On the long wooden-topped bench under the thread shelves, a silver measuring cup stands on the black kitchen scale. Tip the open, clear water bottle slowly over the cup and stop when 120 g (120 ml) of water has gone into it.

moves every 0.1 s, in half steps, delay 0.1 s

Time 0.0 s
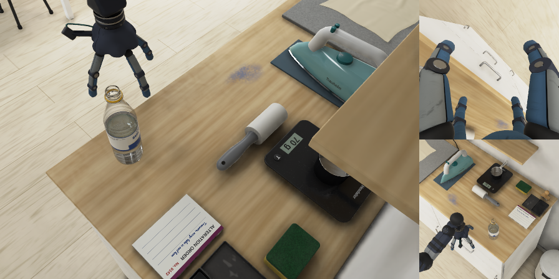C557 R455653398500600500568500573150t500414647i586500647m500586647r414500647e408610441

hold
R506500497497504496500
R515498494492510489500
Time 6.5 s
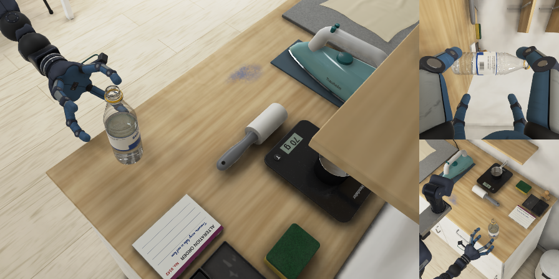C557 R449645363572500430451429449128t500428647i572500647m500572646r428500647e362617451

R548508456t500506500i494500500m500494500r506500500
R553508452t500509500i491500500m500491500r509500500
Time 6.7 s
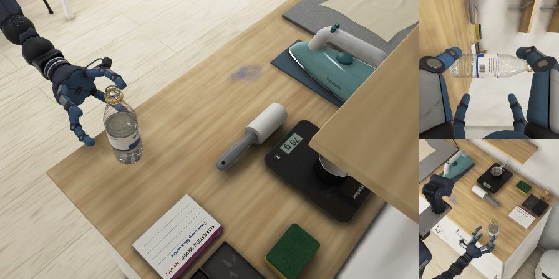C557 R453646360572500430451429449128t500428647i572500646m500572646r428500646e365618448

R555506449t500510500i489500500m500489500r511500500
R551504452i489500500m500489500r511500500
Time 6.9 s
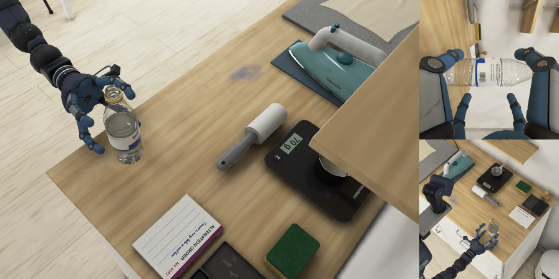C557 R458647355572500430451429449118t500433647i567500646m500567646r433500646e370620442

R544502457t500505500i489500500m500489500r511500500
R537502464t500504500i489500500m500489500r511500500
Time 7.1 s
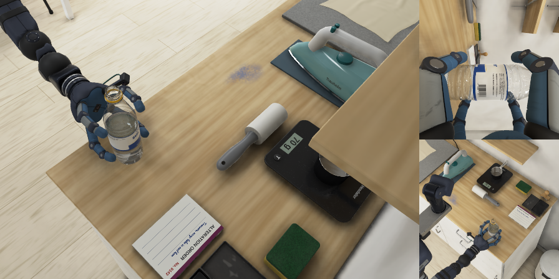C557 R464647349572500430451429449105t500439647i560500646m500560646r440500646e376620436

R530502473t500506500i488500500m500488500r512500500
R521502481t500507500i488500500m500488500r512500500
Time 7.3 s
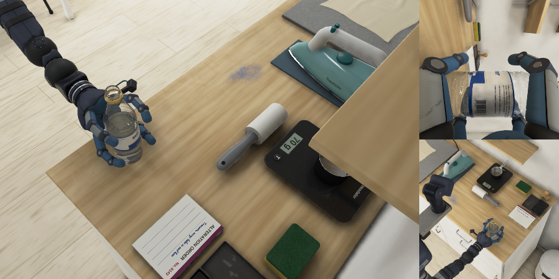C557 R467648346572500430451429449099t500441647i556500646m500556646r444500646e380621432

R510500488t500508500i488500500m500488500r512500500
Rt500509500i488500500m500488500r512500500
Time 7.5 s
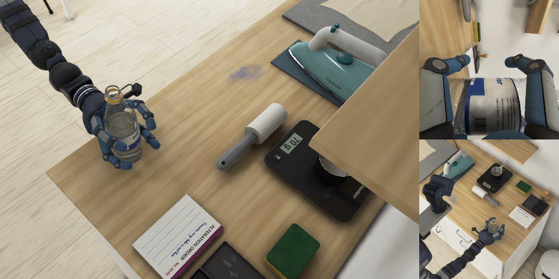C557 R471648343572500430451429449085t500446647i547500646m500547646r453500646e382620429

Rt500510500i488500500m500488500r512500500
Rt500510500i501500500m500492500r512500500
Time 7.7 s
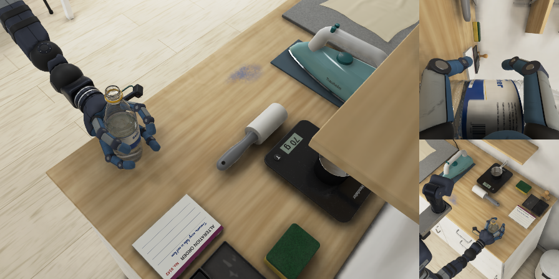C557 R471648342572500430451429449073t500451647i540500647m500540647r460500647e383620429

Rt500511500m500503500r498500500
Rt500511500
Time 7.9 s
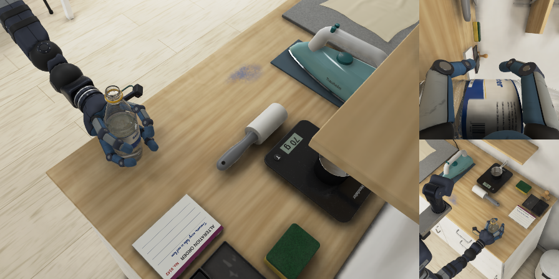C557 R471648342572500430451429449061t500457647i536500647m500535647r466500647e383620429

Rt500505500i499500500m500501500r498500500
Rt500506497i482501495m500480494r521500493
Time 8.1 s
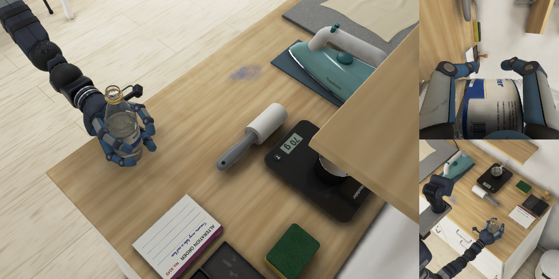C557 R471648342572501430451429449058t500464647i541500647m500538647r464500647e383620429

Rt500513494i470500489m500465486r536500485
Rt500521490i464500483m500461480r539501479
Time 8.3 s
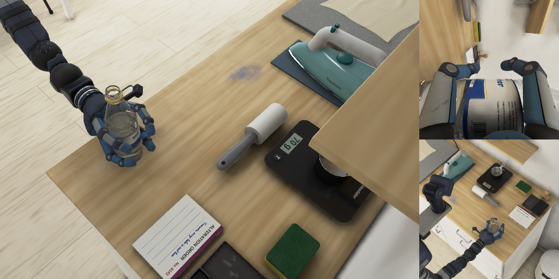C557 R471648342572500430451429449051t500467646i537500646m500534646r467500646e383620429

Ri476501490m500477489r523500489
Ri487503496m502490497r509497498
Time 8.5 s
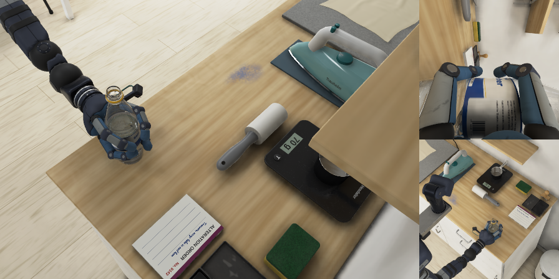C557 R471648342572500430451429449023t500474642i520498639m498513637r488502637e383620429

Ri494503500m502493499r506497500
Rt500511495r508496498
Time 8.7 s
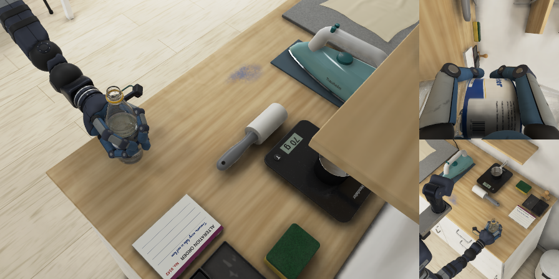C557 R471648342572500430451429449019t500477641i515498637m498512637r489502637e383620429

Ri492504498m503490496r510496496
hold
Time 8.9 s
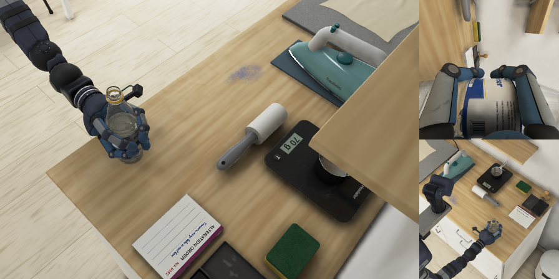C557 R471648342572500430451429449020t500477641i517498638m498513638r488502638e383620429

R500498502
R502482502i490504496m503491496r510495495
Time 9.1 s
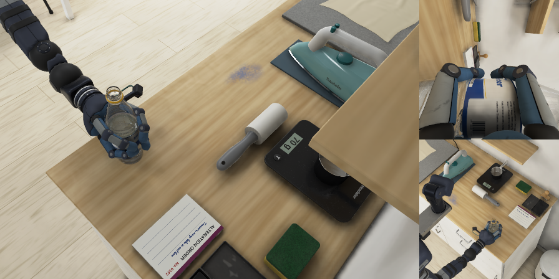C557 R471648342572500430451429449020t500477641i517498639m498513638r488502638e383620429

R502458502
R506430501500498498500
